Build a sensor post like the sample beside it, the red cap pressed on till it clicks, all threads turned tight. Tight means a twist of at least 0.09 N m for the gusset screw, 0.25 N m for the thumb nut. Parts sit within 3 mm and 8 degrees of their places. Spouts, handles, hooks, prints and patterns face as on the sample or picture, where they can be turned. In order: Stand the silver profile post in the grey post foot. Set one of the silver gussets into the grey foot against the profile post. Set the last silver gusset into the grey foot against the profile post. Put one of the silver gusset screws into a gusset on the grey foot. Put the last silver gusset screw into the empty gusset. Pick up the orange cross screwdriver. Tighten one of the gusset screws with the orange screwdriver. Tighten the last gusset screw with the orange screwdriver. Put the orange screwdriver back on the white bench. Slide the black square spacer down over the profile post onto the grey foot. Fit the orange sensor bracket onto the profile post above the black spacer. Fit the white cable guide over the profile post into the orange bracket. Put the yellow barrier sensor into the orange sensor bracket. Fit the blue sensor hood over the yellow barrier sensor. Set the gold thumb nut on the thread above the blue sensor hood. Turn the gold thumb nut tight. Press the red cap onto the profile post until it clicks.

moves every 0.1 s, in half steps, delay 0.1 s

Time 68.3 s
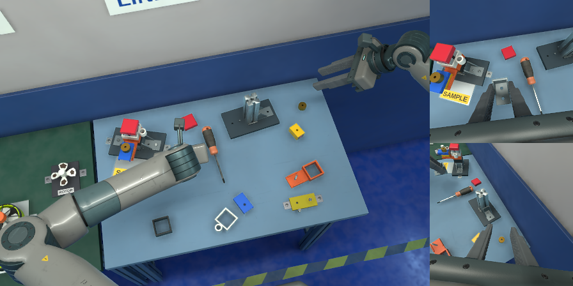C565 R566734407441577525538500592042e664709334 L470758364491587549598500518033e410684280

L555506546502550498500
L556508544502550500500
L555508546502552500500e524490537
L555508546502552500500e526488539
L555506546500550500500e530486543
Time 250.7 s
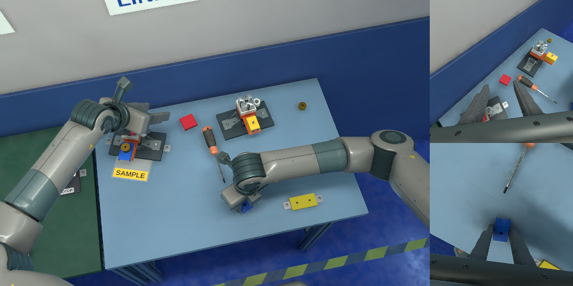C565 R514780331500600500582500558033e598717341 L455734383535578552588491453056e401675268

hold
hold
R502498498500500500495
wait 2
R502490498500492500500
R502482500500484500500
R502470500500470500500
R502460502500460500500
R503456506500452500500
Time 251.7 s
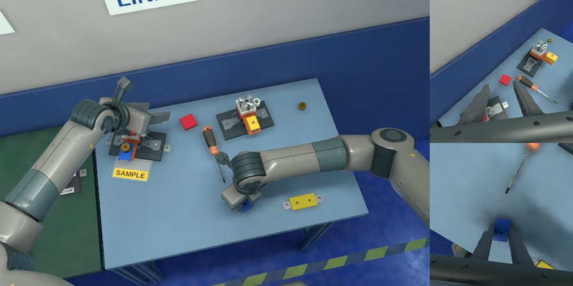C565 R513779331500600500577500563033e598715342 L455734383535578552588491453056e401675268

R505458513500448498500
R506464521500448498500
R507468527500448498500
R509472533500448500500
R508472539500448500500
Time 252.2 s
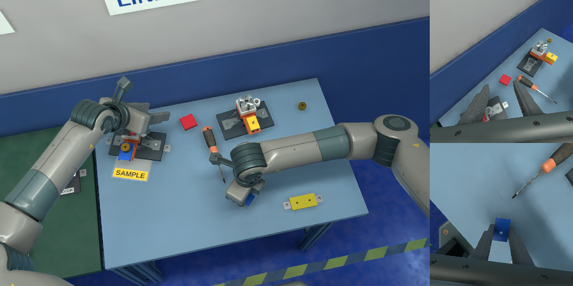C565 R514771334501600500551499586033e597707346 L455734383535578552588491453056e401675268

R510474541500448500500
R509476543502448498500
R510478541502448498500
R507476543502448498500
R510476541500448500500
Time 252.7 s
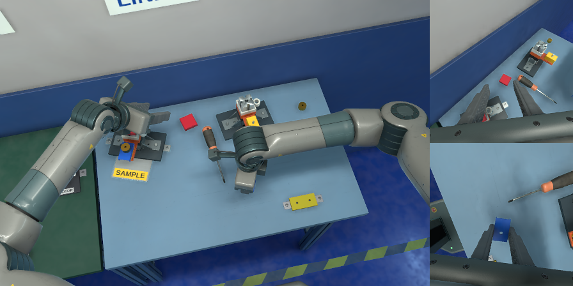C565 R515766342501600501517498598033e599699350 L455734383535578552588492453056e401675268

R509476543500448500500
R509476543500448500500
R509476543502448500500
R509476543502448498500
R509478543502448498500
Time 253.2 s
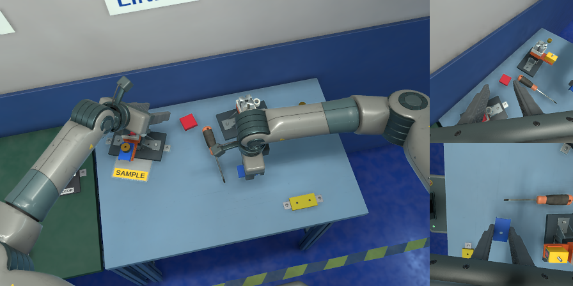C565 R517762351501600502481498598033e601692353 L455734383535578552588492453056e401675268

R507476543502448498500
R507476543500448500500
R509476543500448500500
R509476543500446500500
R509478543502448498500
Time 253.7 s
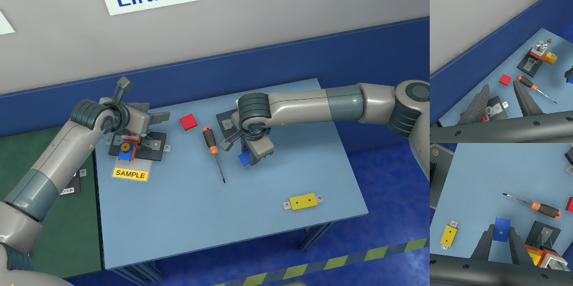C565 R518758360501600503448498585033e602686355 L455734383535578552588491453056e401675268

R509476543502448498500
R510476541502448498500
R509476543502448500500
R509476543502448500500
R509476543500448500500
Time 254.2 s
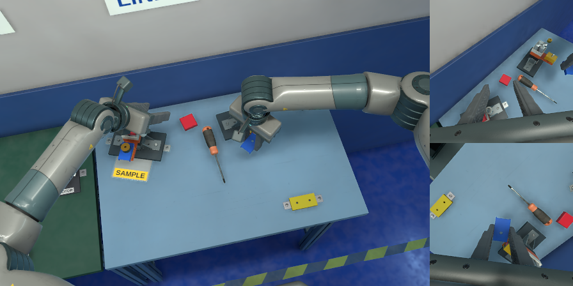C565 R519754369501600504421498561033e603681356 L454734383535578552588491453056e401675268

R510476541500446498500
R507476543500446498500
R508478541502448498500
R508480539502448498500
R508484537502448500500
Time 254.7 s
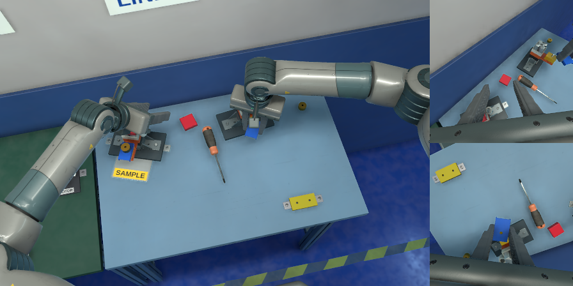C565 R521749378500600504404499529033e604676357 L455734383535578552588491453056e401675268

R509490533502448500500
R507504527502448500500
R506516519502448498500
R503528510500448498500
R502534504500450498500
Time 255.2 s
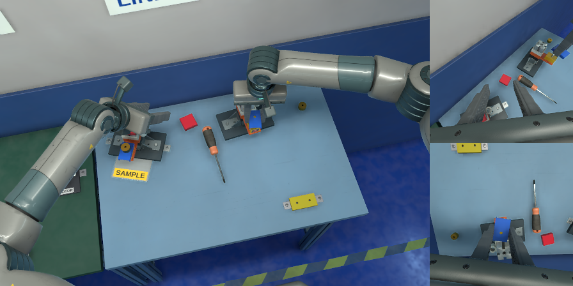C565 R522749384499600505400499493033e604675357 L455734383535578552588492453056e401675268

R502528500500464500500
R502516498
R502506498502492500500
hold
hold
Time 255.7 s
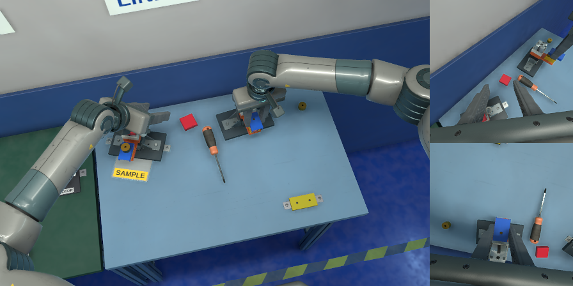C565 R522754385498600505404500470033e604677357 L455734383535578552588491453056e401675268

R502498498
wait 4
R504498498
hold
hold
R504500498498500500500
R502504498
R502508500
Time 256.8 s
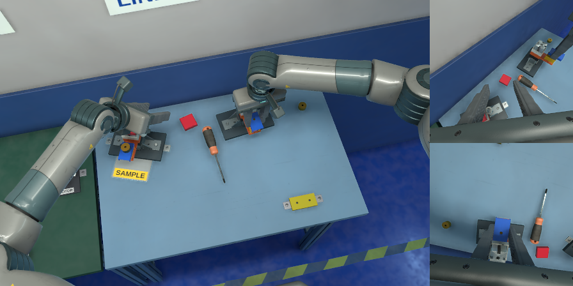C565 R522754385499600505405500470033e604677357 L455734383535578552588491453056e401675268

R502512500498500500500
R502514500
R502514498
R502514498
R504512498
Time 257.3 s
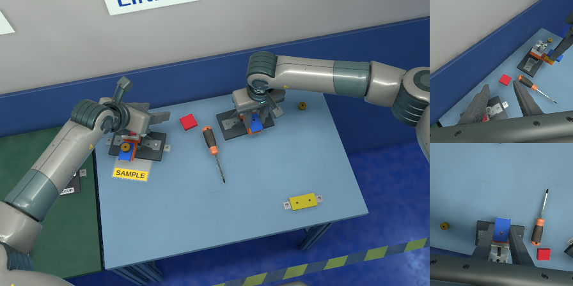C565 R522756385499600503405500470033e603678356 L455734383535578552588491453056e401675268

R504496498
hold
hold
hold
hold
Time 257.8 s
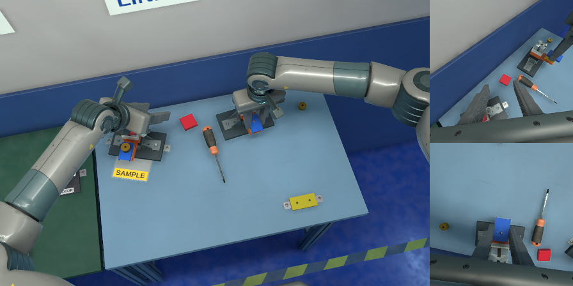C565 R522757385499600503405500470033e603679356 L455734383535578552588491453056e401675268

hold
R502496498500498500500
R502496498500496500500
hold
hold
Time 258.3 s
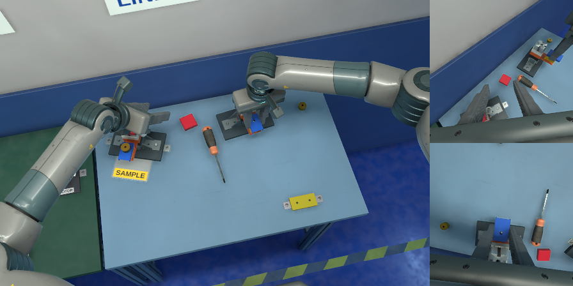C565 R522756385499600503405500469033e603678356 L455734383535578552588492453056e401675268

hold
hold
R502502498
R502506498
R502510498
R502512498
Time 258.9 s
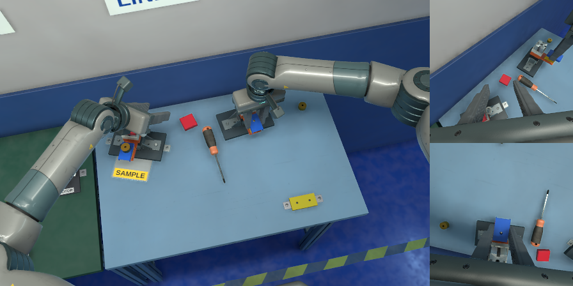C565 R522757385499600503405500468033e603678356 L455734383535578552588491453056e401675268

R502512498
R502512498
R502508498
hold
hold
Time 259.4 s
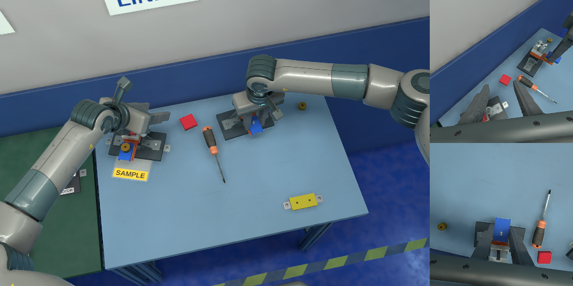C565 R522759385499600504405500468033e603680356 L455734383535578552588491453056e401675268

R502502498500498500510
R502502498500498500509
hold
hold
hold
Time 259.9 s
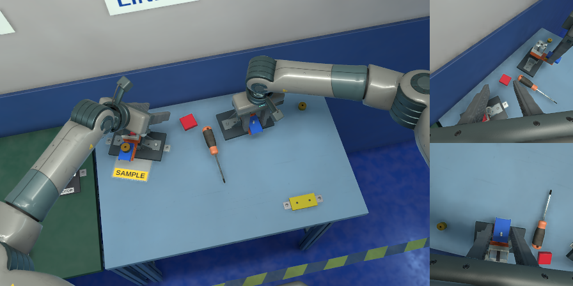C565 R522760385499600504405500468043e603680356 L454734383535578552588491453056e401675268

hold
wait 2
R502478498
R506458501500502500500
R517432508500506502500
R536422520500514500500
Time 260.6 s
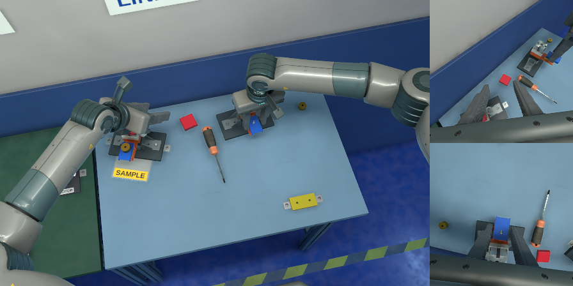C565 R522756385499600504405500468042e603679356 L454734383535578552588491453056e401675268

R566446539498524500500
R594482558496534500500
R615516571496542500500
R622534578496546502500
R622540578498546502500
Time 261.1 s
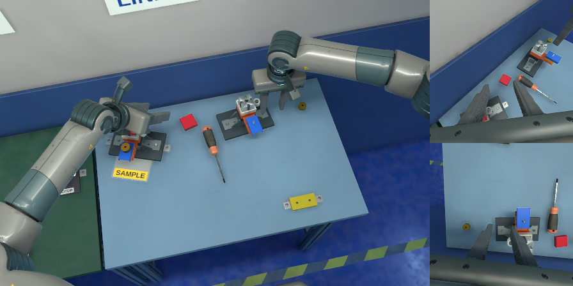C565 R537750395499600502401500487042e613674358 L455734383535578552588491453056e401675268

R621542575498546500500
R613548571498542500500
R602558563498538500500
R577572547498528500500
R549582529500518500500
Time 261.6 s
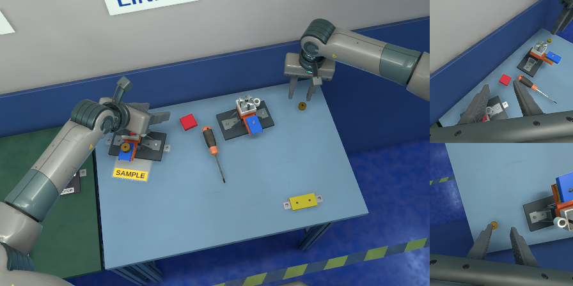C565 R559760410499600500401499517042e625679356 L455734383535578552588492453056e401675268

R525576513
R510560505
R504538500
R502520498
hold
